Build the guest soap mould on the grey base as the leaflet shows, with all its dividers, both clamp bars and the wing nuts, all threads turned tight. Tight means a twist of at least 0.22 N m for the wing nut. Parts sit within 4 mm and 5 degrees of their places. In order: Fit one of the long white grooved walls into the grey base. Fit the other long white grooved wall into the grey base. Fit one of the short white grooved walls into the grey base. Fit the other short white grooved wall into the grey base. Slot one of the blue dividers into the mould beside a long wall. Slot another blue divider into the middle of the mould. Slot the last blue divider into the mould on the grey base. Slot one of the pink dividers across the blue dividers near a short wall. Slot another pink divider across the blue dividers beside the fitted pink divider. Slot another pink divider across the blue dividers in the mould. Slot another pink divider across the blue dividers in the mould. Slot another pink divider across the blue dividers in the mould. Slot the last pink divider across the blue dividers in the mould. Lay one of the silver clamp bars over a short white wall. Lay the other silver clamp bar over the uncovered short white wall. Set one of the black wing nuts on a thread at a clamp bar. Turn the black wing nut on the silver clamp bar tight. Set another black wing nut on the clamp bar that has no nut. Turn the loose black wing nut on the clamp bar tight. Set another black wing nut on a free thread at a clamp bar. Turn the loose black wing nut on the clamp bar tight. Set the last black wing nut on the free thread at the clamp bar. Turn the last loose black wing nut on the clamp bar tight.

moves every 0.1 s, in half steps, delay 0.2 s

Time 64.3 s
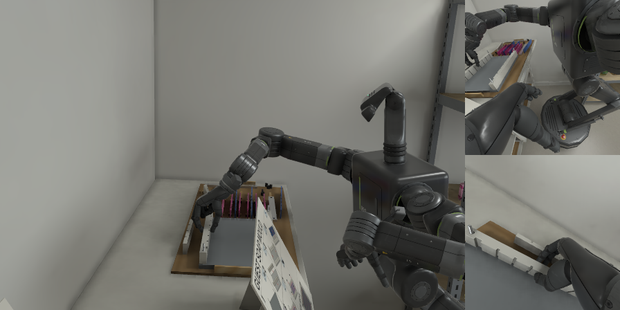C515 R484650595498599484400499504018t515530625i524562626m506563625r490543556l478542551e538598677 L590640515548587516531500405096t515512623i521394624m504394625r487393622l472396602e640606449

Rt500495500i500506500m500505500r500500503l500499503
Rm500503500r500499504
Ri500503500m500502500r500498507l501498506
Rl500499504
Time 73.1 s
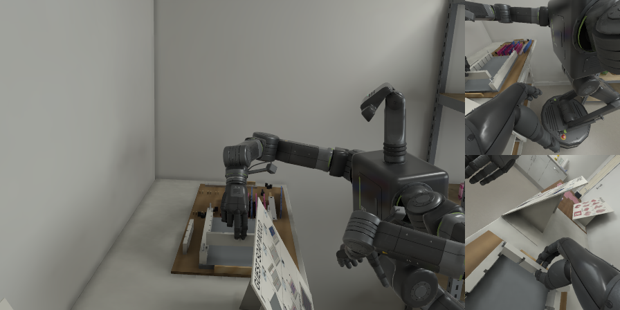C515 R509637558500600500499500400007t515535624i524558625m506557625r490542556l478542551e531597655 L590640515548587516531500405096t515512623i521394624m504394625r487393622l472396602e640606449

hold
R502498506
hold
hold
hold
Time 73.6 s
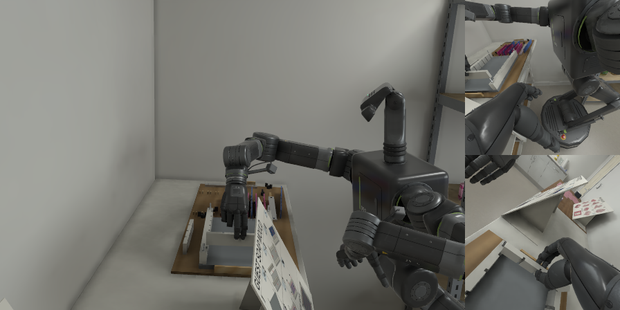C515 R509637558500600500499500400007t515535624i524558625m506557625r490542556l478542551e531597656 L590640515548587516531500405096t515512623i521394624m504394625r487393622l472396602e640606449

R503504503498498501500
R503510503497496503500
hold
hold
hold
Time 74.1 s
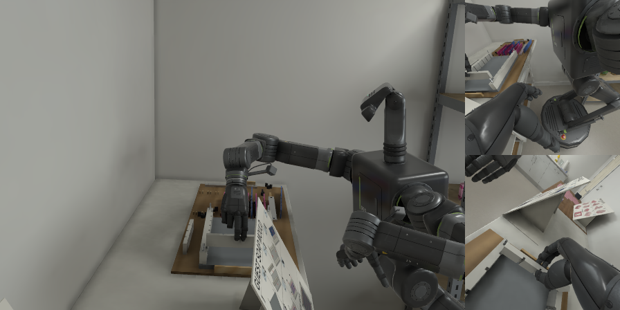C515 R509639559499600499501499400007t515535624i524558625m506557625r490542556l478542551e531599657 L590640515548587516531500405096t515512623i521394624m504394625r487393622l472396602e640606449

hold
R501500502e501496502
R501502502e501498502
R501506502e501500502
R503506503e501502502
R503508503
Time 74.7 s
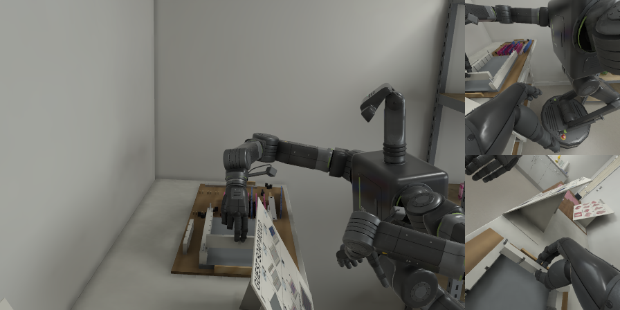C515 R509639558499600499500499400007t515535624i524558625m506557625r490542556l478542551e531598657 L590640515548587516531500405096t515512623i521394624m504394625r487393622l472396602e640606449

hold
R501502502
hold
hold
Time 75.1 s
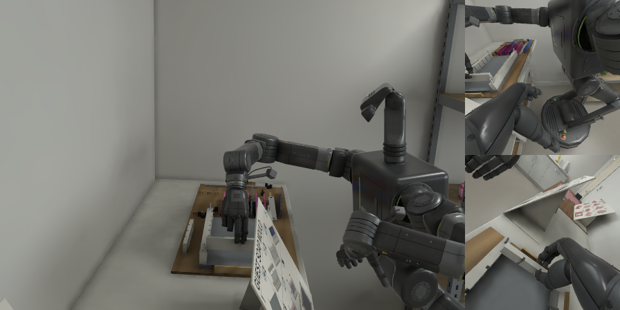C515 R509641559499600499501499400007t515535624i524558625m506557625r490542556l478542551e531599657 L590640515548587516531500405096t515512623i521394624m504394625r487393622l472396602e640606449

R501508502
R501518502
R502526501
R502522501
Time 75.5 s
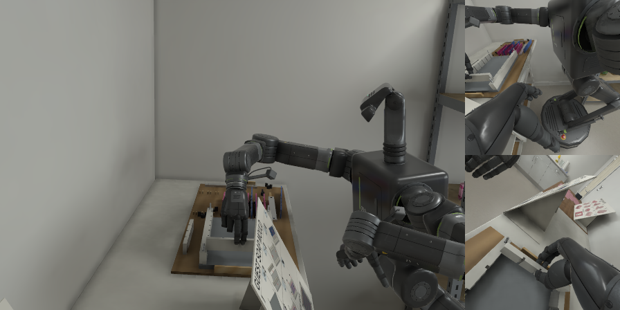C515 R509642558499600499500499400007t515535624i524558625m506557625r490542556l478542551e531599657 L590640515548587516531500405096t515512623i521394624m504394625r487393622l472396602e640606449

R503520503
R501516504
R501514502
R501510502
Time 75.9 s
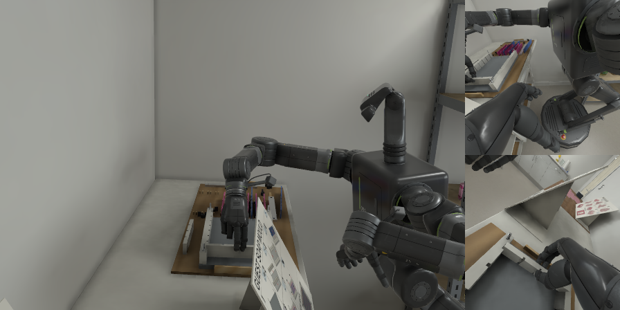C515 R509647558499600499500499400007t515535624i524558625m506557625r490542556l478542551e531602657 L590640515548587516531500405096t515512623i521394624m504394625r487393622l472396602e640606449

hold
hold
Rt501508498i499495499m500496499r500501500
Rt500503499i500498499m500499499
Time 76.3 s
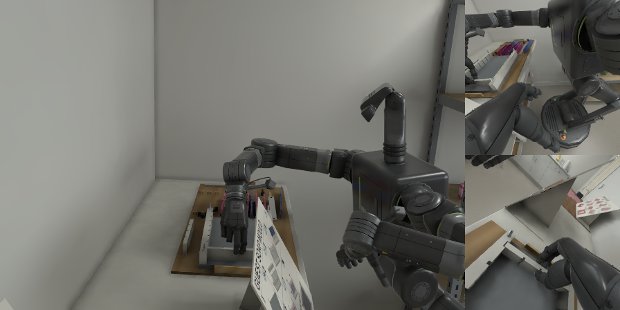C515 R509649558499600499500499400009t515534624i524558625m506558625r490542556l478542551e531603657 L590640515548587516531500405096t515512623i521394624m504394625r487393622l472396602e640606449

Rt500499500i500501500m500501500r500499500
Rt500499500m500501500r500499500
R502498501t500498500i500502500m500502500
Rt500498500i500503500m500502500
Rt500495500i500506500m500506500r500500501l500499501
Rr500498503
Rr500499506l501498505
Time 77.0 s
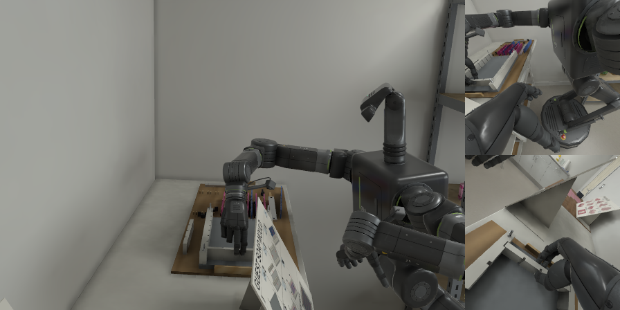C515 R509649558499600499500499400014t515532624i524561625m506560625r490542556l478542551e531603657 L590640515548587516531500405096t515512623i521394624m504394625r487393622l472396602e640606449

Rr500499504l501499504
Rr500500503l501499506 L501494502
R501498504r500500502 L502476501
Rr500500502l500499503 L505454503
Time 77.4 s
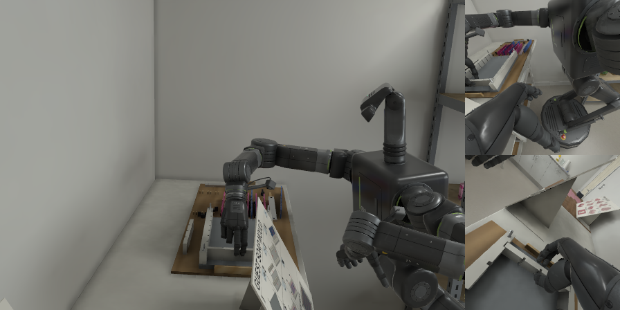C515 R509649558499600499500499400022t514529624i524565625m506565625r490540561l479540555e531603657 L590640515548587516531500405096t515512623i521394624m504394625r487393622l472396602e640606449

Rr500500502 L509430504
Rr500500502l500500501 L516418506
Rr500500502 L529422508
L540434509
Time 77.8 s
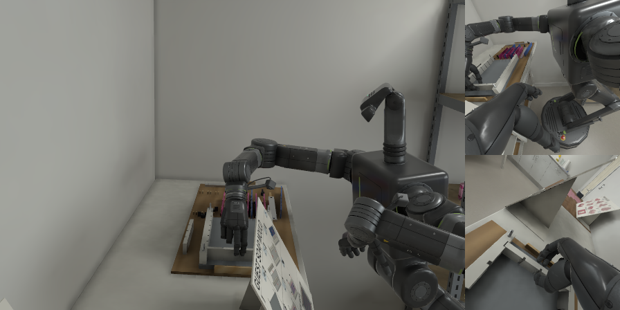C515 R509649559499600499500499400022t515528624i524565625m506565625r490540564l478539559e531603657 L591630515547587516531500405096t515512623i521394624m504394625r487393622l472396602e639606449

L543462511
L538486510
L523498508
hold
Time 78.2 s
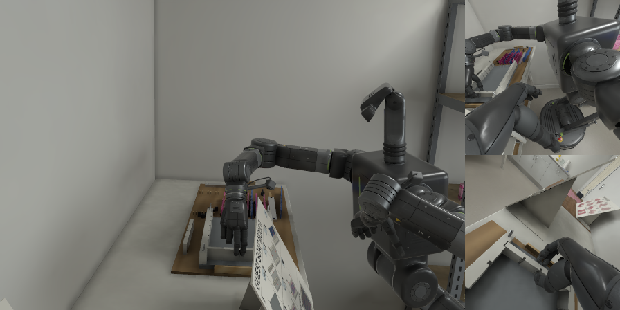C515 R509649559499600499500499400022t515528624i524565625m506565625r490540566l479539559e531603657 L598620516547587515531500405096t515512623i521394624m504394625r487393622l472396602e643604450

L501498502
hold
hold
hold
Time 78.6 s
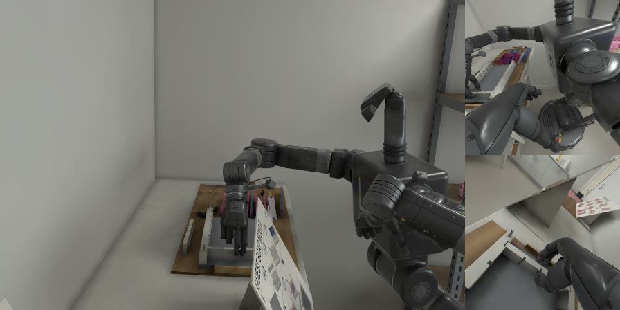C515 R509649559499600499500499400022t515528624i524565625m506565625r490540566l479539559e531603657 L600620517548587516531500405096t515512623i521394624m504394625r487393622l472396602e646602451

hold
L505498505
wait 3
R501478502
R501456502e501474498
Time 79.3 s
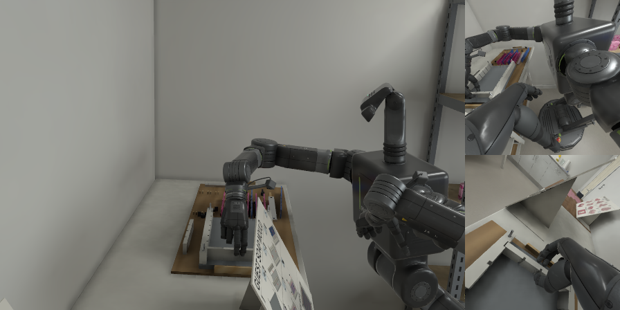C515 R509649559499600499500499400022t515528624i524565625m506565625r490540566l479539559e531603657 L600620517548587516531500405096t515512623i521394624m504394625r487393622l472396602e646602451

R501434502e503464497
R502434501e503466495
R502452501e503476497
hold
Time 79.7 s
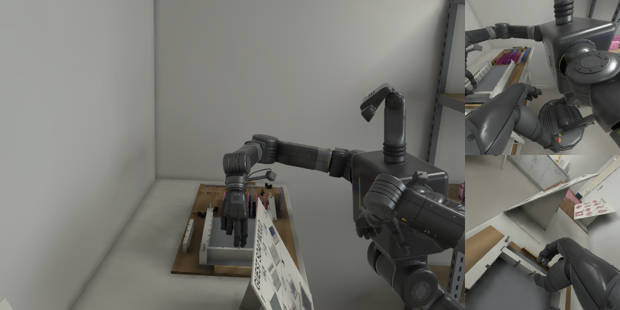C515 R509641559499600499501499400022t515528624i524565625m506565625r490540566l479539559e531599657 L600620517548587516531500405096t515512623i521394624m504394625r487393622l472396602e646602451

R501494502
hold
hold
B500502496
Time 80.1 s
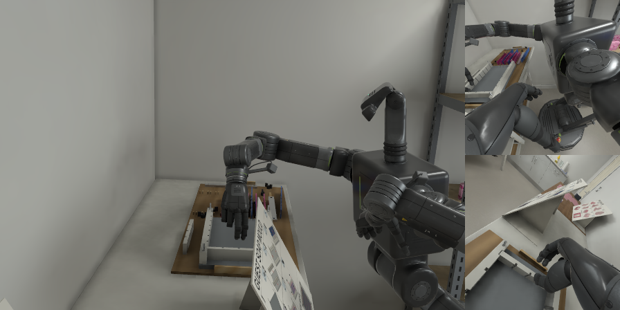C515 R509637558499600499500499400022t515528624i524565625m506565625r490540566l479539559e531596657 L600620517548587516531500405096t515512623i521394624m504394625r487393622l472396602e646602451

B500507485
L502498501 B500514469
B501521453
B502527440
B502531431
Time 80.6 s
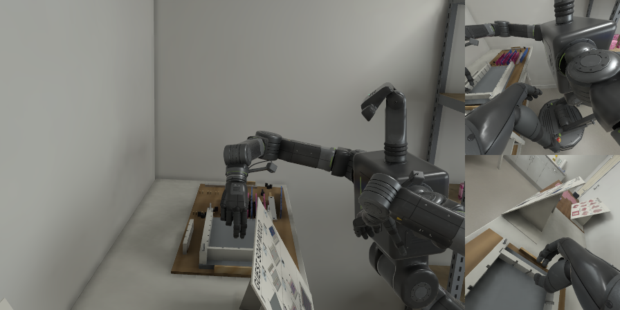C515 R509637562499600499496499400022t515528624i524565625m506565625r490540566l479539559e535596658 L598620516548587513527500404096t515512623i521394624m504394625r487393622l472396602e641602448

B502532428
B502532429
B502530435
B502525445
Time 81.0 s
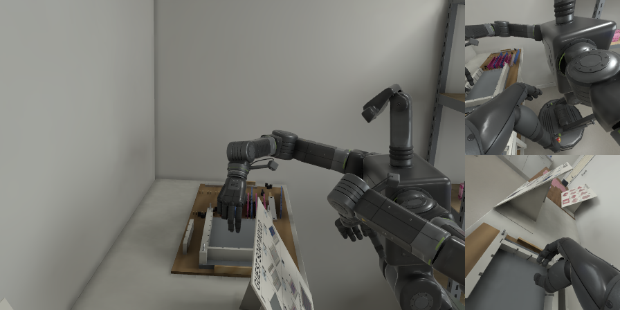C515 R507637572498600499478499403022t515528624i524565625m506565625r490540566l479539559e550596663 L586620511550587504508500400096t515512623i521394624m504394625r487393622l472396602e616602436

B501519458
B501511473
hold
hold
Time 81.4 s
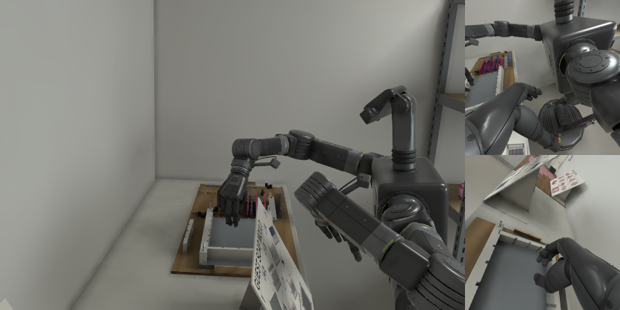C515 R506637582498600500462499408022t515528624i524565625m506565625r490540566l479539559e564596664 L574620508550586496492500400096t515512623i521394624m504394625r487393622l472396602e591602430

hold
hold
hold
hold
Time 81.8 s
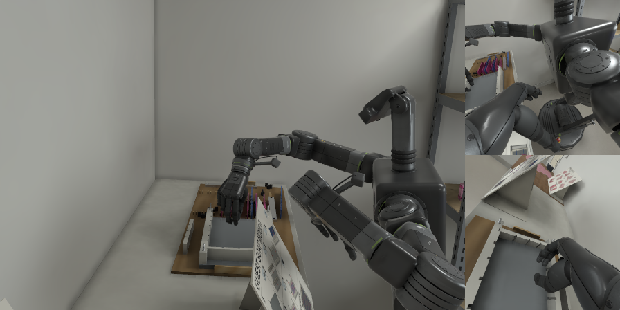C515 R506637584498600499460499408022t515528624i524565625m506565625r490540566l479539559e566596665 L573620509550587495490500401096t515512623i521394624m504394625r487393622l472396602e589602430

hold
hold
R485498507500514500500 L500482503489492499500
R468498511500530500500 L497468500477482498500
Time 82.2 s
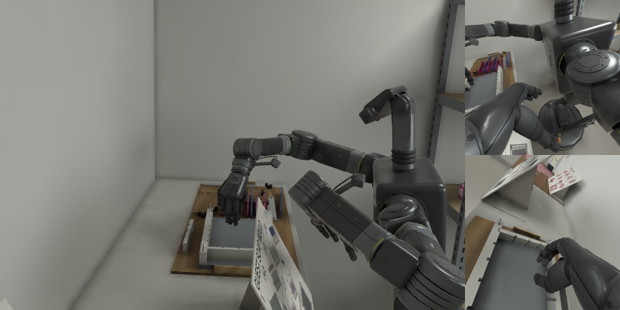C515 R506637584498600500460499408022t515528624i524565625m506565625r490540566l479539559e566596665 L573620509550586495490500401096t515512623i521394624m504394625r487393622l472396602e589602430

R457498514500540500500 L488464495470476499500
R457498514500540500500 L480470491469476497500
R457498514500540500500 L475482489471478496500
R455498514500540500500 L476494486472480495500
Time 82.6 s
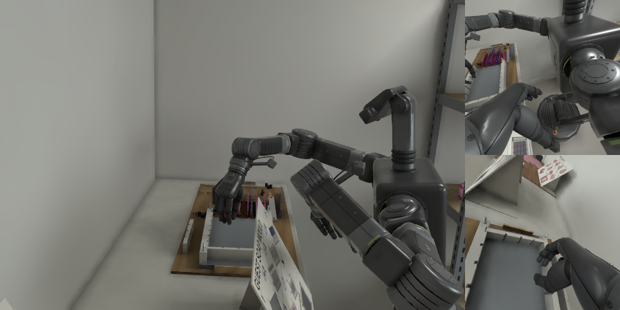C515 R500637586499600500443499418022t515528624i524565625m506565625r490540566l479539559e566594663 L571615508551585488502486401096t515512623i521394624m504394625r487393622l472396602e581605432

R455498514500540500500e496476483 L485500492482486497500
R457500514500540500500
R460498515501540502500
R457500514498540501500
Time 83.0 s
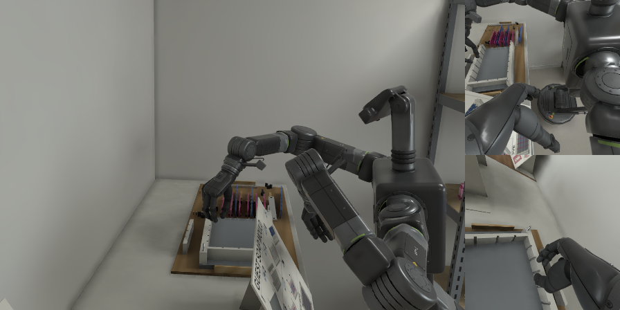C515 R492637588499600500425500434022t515528624i524565625m506565625r490540566l479539559e564592661 L567614505555581482512471405096t515512623i521394624m504394625r487393622l472396602e575607434

R457502514498538501500
R456506516500540500500
R457506514501540502500
R457506514501540502500
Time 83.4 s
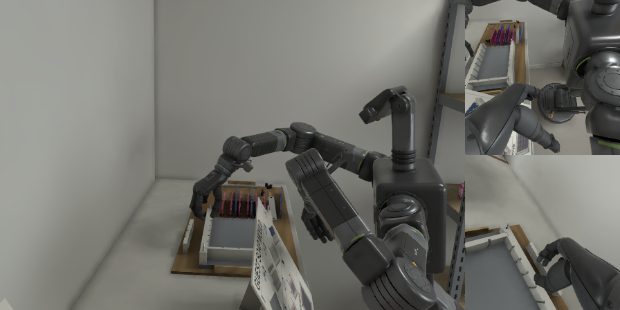C515 R483637591499600499410499456022t515528624i524565625m506565625r490540566l479539559e563589656 L567614505555581482513470405096t515512623i521394624m504394625r487393622l472396602e575607434

R460512515500540500500e487494462
R463518512500538500500e486494457
R472526510500536500500e487500462
R482530507500530500500e486512470
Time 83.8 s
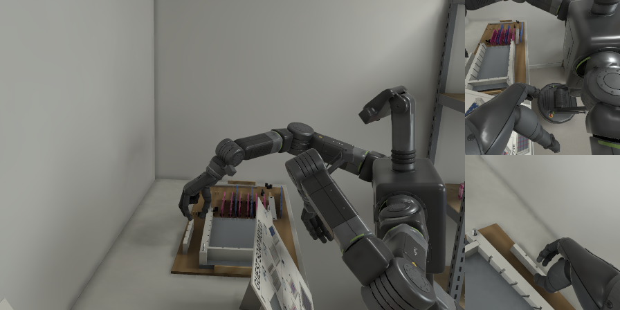C515 R475639594500600500402500482022t515528624i524565625m506565625r490540566l479539559e560588650 L567614505555581482513470405096t515512623i521394624m504394625r487393622l472396602e575607434

R494522505500518500500e492510484
hold
R501496502500502503500
hold
